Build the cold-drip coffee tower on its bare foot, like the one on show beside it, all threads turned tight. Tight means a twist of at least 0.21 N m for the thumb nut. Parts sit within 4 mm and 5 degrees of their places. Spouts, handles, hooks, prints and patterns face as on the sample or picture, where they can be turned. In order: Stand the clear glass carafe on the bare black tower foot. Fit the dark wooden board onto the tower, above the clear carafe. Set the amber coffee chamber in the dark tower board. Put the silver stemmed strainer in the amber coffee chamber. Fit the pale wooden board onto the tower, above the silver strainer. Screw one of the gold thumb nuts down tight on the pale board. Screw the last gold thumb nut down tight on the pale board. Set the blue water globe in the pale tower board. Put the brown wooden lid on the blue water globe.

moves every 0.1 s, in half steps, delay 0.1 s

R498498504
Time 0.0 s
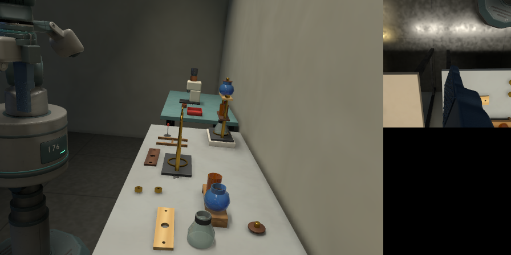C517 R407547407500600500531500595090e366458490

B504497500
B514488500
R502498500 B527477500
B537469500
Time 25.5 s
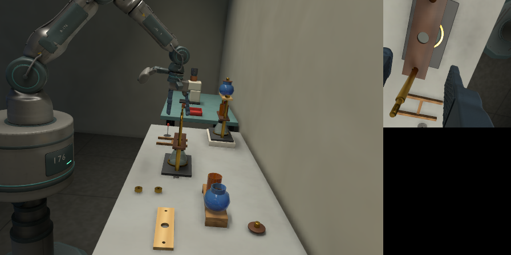C517 R483578561493600500400493499067e414463535

R396446496500498500500
R398468474500498500500
R419478447500496500500
R473486418
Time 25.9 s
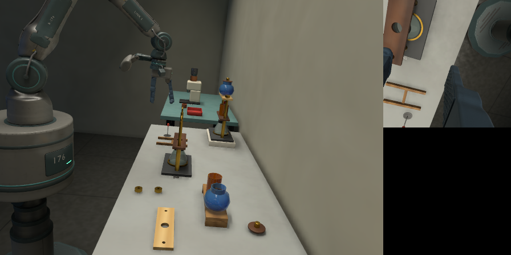C517 R464568558495600500400495497067e396451531

R527488404500498500500
R565492403500498500500
R579494406
R585496409498498498500
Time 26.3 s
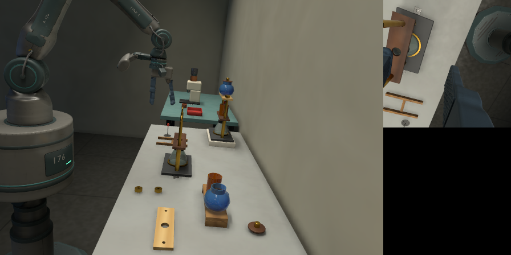C517 R469566540495600501400495495067e394449524

R586496411498496496500
R588496413
R588494413498498498500
R588496411498498498500
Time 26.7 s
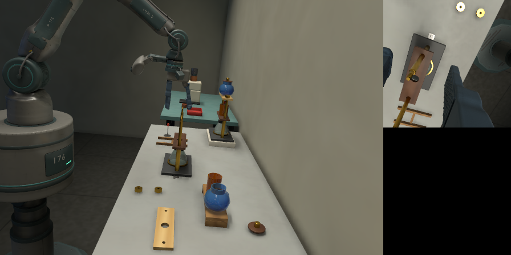C517 R487565523496600501400496493067e405454519

R586500411498498496500
R586510413498498496500
R584522417498496496500
R581540421
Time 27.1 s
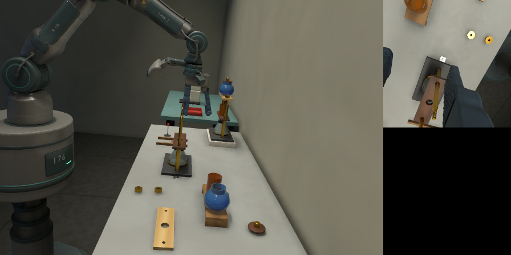C517 R504566505497600500400497492067e417462512

R575556426500498496500
R564576435500498496500
R552592448498498496500
R538606462498498496500
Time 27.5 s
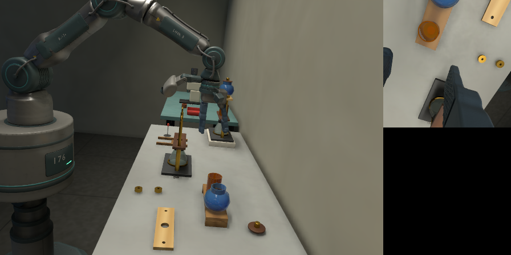C517 R518579491498600501401498490067e431476505

R527612473498498496500
R516606482
R509594491
R502570496
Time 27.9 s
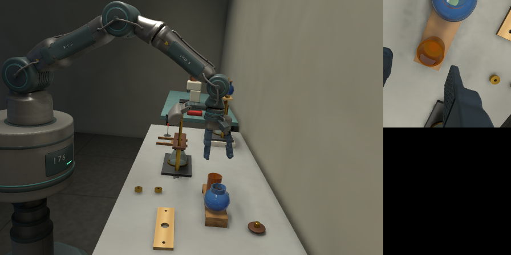C517 R524600486499600500401499488067e441489501

R498546500500498498500
R498520500
hold
R498498500
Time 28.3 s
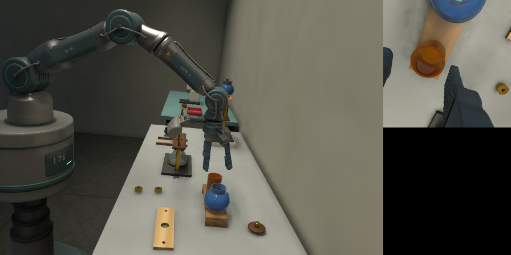C517 R524609485500600500401500488067e444495500

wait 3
R500516498
R500536498
R500550498
R500546500
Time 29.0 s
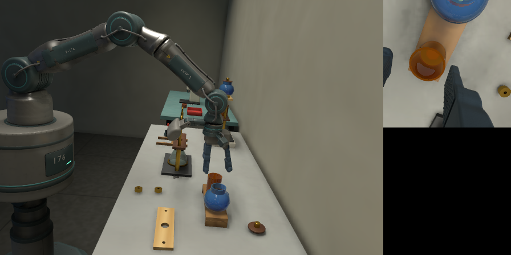C517 R525613485500600500401500488067e445497500

R500536500
R502524500
hold
hold
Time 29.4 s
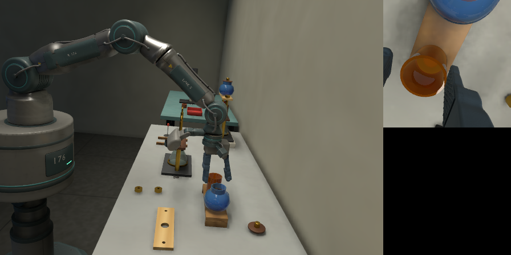C517 R525621485500600500401500488067e448503499

R498496500
hold
hold
R498498500500500500473
hold
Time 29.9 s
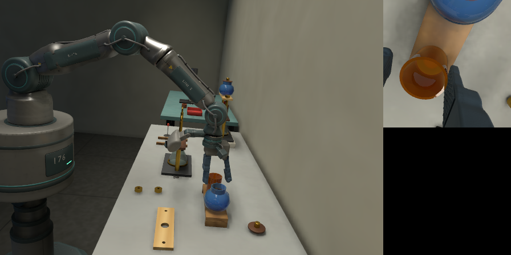C517 R525621485500600500401500488067e448503499

hold
hold
hold
hold
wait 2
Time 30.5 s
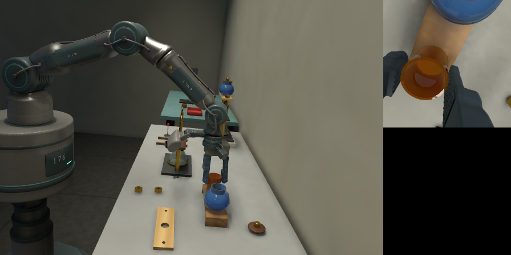C517 R525621485500600500401500488051e448503499

R498480500
R498460502
R497430512
R495416530500496500500
R494414558500492498500
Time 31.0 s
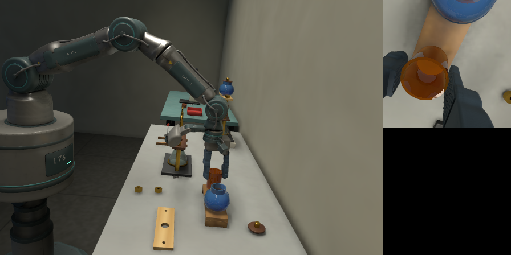C517 R525615486500600500401500488051e446499500

R489428581500488500500
R489442597500486500500
R488450605500486500500
R488456607500486500500
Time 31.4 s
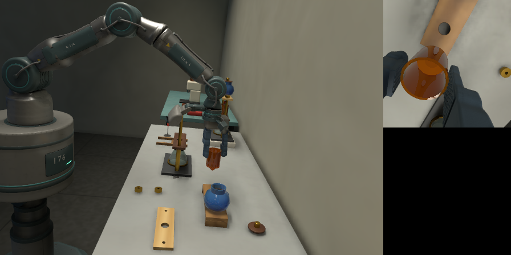C517 R524600501500600500402500480051e441489508

R486456607500486500500
R484456605502486500500
R480456604502486500500
R476456604502486500500
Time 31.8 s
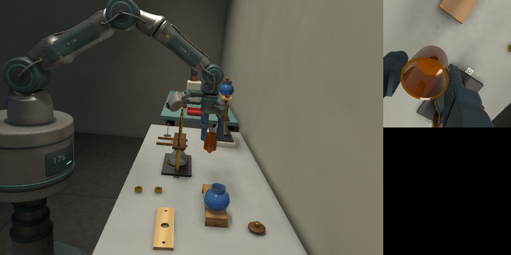C517 R522592522500600499404500471051e437483519

R468460605500486500500
R455464600500486500500
R438470588502486500500
R415482559502486500500
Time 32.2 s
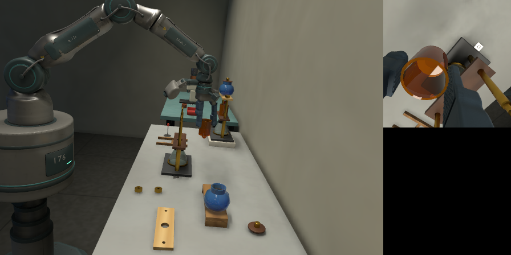C517 R516585544500600499408500462051e432477529

R400498531502486500500
R402516509502488500500
R421528501500490502500
R450534498
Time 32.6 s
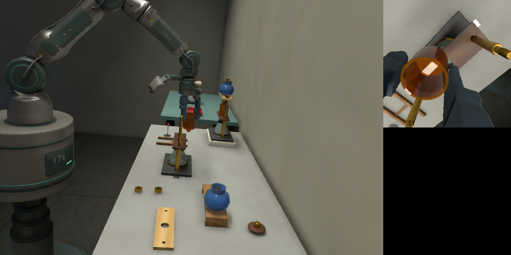C517 R499584552501600500412501453051e421467532

R474530499500498502500
R488516499
hold
hold
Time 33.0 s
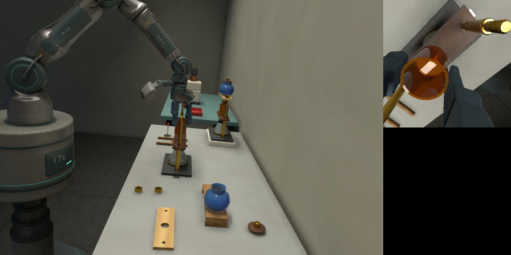C517 R492591553500600500413500451051e420467533

hold
hold
R498500498
R498504498
R498506498
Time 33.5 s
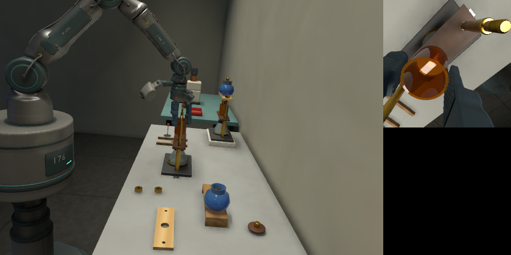C517 R492591552500600500413500451051e420467533

R500506498
R498506498
R498506500
R498506500
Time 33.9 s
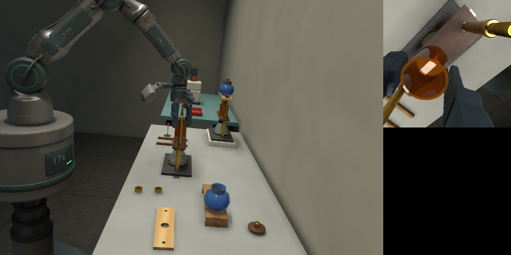C517 R492593552500600500413500451051e421468533

R498506500
R498508498
R496508498
R496508498
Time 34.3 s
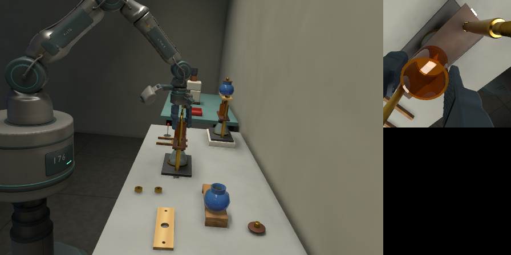C517 R492595552500600500413500451051e422468534

R498506500
R498506500
R498506500
R496508498
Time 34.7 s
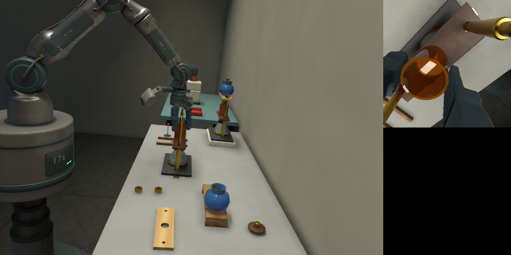C517 R492597552500600500413500451051e423469534

R498508498
R498506500
hold
R498498500
hold
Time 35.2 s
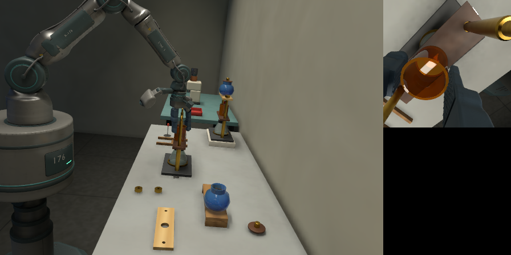C517 R492598552500600500413500451051e424470534

hold
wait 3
R498498498500500500512
hold
hold
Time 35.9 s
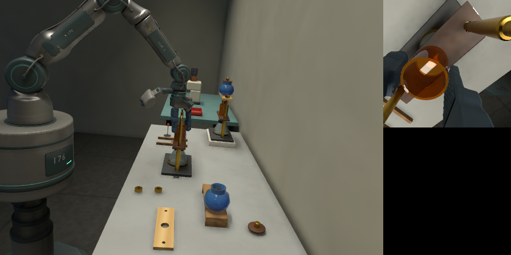C517 R492598552500600500413500451051e423470534

hold
hold
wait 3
R496480500
R494460497
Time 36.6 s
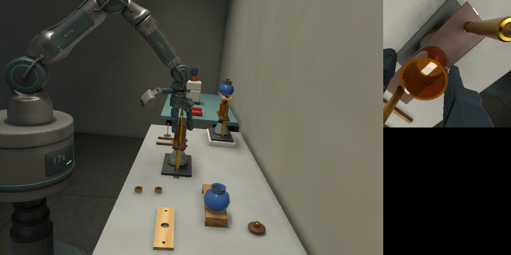C517 R492598552500600500413500451063e424470534

R494432499
R494412503500502500500
R494396519500508500500
R492396537500512500500
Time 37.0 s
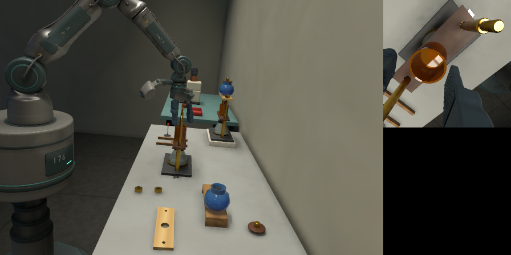C517 R492587552500600500413500451063e418465533

R489416565500512500500
R486444589500514500500
R482476605500514500500
R482500611500514500500
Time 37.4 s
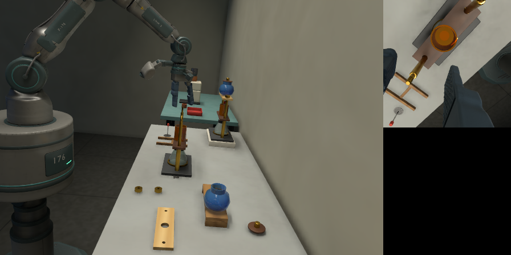C517 R490570564501600500409500459063e411461536

R482520609502514500500
R480532606502514500500
R480540602502514500500
R480544602502514500500
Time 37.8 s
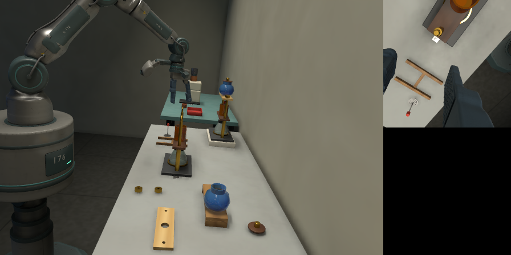C517 R487573587500600499405500469063e412465547

R482548603502514500500
R482548603502512498500
R483548601502512498500
R481548600502514498500
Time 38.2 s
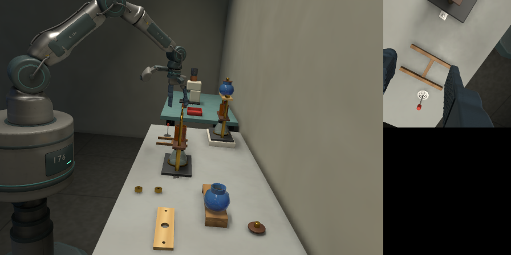C517 R484583608500600499402500478063e415474559

R483548601502514500500
R483548601502514500500
R483548601502514500500
R481550600502514498500
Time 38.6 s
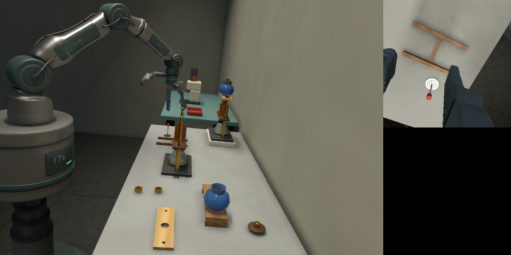C517 R481593628500600499401500488063e417486572

R483550601502512498500
R483552595502512498500
R485554581502510500500
R489552561502508500500
